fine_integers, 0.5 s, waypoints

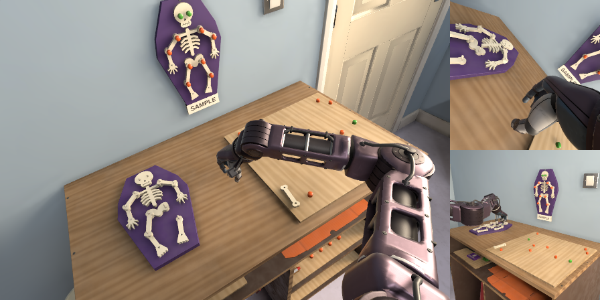R 278 -567 94, 1 1 -100, 76 -65 0, 22, tips 13 16 104, 13 63 105, 6 37 62, -8 34 55, -17 33 50. Base. Camera 173 -108 640, 17 -70 -69, -99 -10 -13
27790,-56742,9398,-28479,-13143,-152,2168,1293,1559,10437,1270,6302,10512,562,3671,6249,-806,3399,5521,-1744,3273,5016,0,0,0

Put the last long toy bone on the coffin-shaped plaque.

15745,-55612,9270,-21935,-22441,-56,2143,1282,1580,10423,1278,6345,10505,563,3673,6218,-809,3404,5467,-1767,3317,4984,16,8,-1
